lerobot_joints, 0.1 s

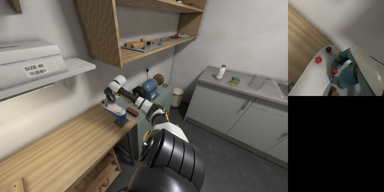R joints 20 55 87 48 -72 7, 497 -563 1025, -1 -1 -100, 98 -18 0, 22, tips 15 29 124, 24 66 125, 6 65 125, -10 40 66, -21 39 59. Torso joints 417. Base. Camera 27 -87 1535, 31 -74 -60, -92 -39 0
{"j1.pos": 20.5, "j2.pos": 54.6, "j3.pos": 86.6, "j4.pos": 48.4, "j5.pos": -71.7, "j6.pos": 7.0, "grip.pos": 23, "thumb_x.pos": 15.0, "thumb_y.pos": 28.6, "thumb_z.pos": 124.5, "index_x.pos": 23.5, "index_y.pos": 65.8, "index_z.pos": 124.9, "middle_x.pos": 6.2, "middle_y.pos": 65.4, "middle_z.pos": 125.0, "ring_x.pos": -9.6, "ring_y.pos": 40.1, "ring_z.pos": 65.8, "little_x.pos": -21.4, "little_y.pos": 38.9, "little_z.pos": 59.2, "t1.pos": 417.4, "forward.pos": 0.0, "left.pos": 0.0, "turn_left.pos": 0.0}

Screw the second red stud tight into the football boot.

{"j1.pos": 26.8, "j2.pos": 55.7, "j3.pos": 77.4, "j4.pos": 64.7, "j5.pos": -74.3, "j6.pos": -21.7, "grip.pos": 23, "thumb_x.pos": 15.0, "thumb_y.pos": 28.1, "thumb_z.pos": 124.5, "index_x.pos": 23.5, "index_y.pos": 66.0, "index_z.pos": 125.0, "middle_x.pos": 6.2, "middle_y.pos": 65.2, "middle_z.pos": 125.0, "ring_x.pos": -9.6, "ring_y.pos": 40.3, "ring_z.pos": 65.8, "little_x.pos": -21.3, "little_y.pos": 38.9, "little_z.pos": 58.9, "t1.pos": 417.4, "forward.pos": 0.0, "left.pos": 0.1, "turn_left.pos": 0.0}
